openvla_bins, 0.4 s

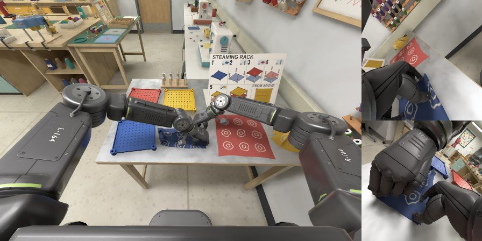R 95 53 670, 0 72 69, -100 -2 3, 18, tips 13 18 104, 13 60 105, 5 36 62, -8 34 55, -18 33 50. L 95 118 617, 0 64 77, -100 0 1, 18, tips 13 -18 105, 13 -61 105, 5 -36 62, -8 -34 55, -18 -33 50. Base. Head 0 50. Camera 564, 0 -64 -77

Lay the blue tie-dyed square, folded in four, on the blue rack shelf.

128 132 131 128 128 128 56 128 128 128 128 129 128 128 128 128 128 128 128 128 128 128 129 132 131 128 128 128 58 128 128 128 128 128 128 128 128 128 128 128 128 128 128 128 128 128 128 128 128
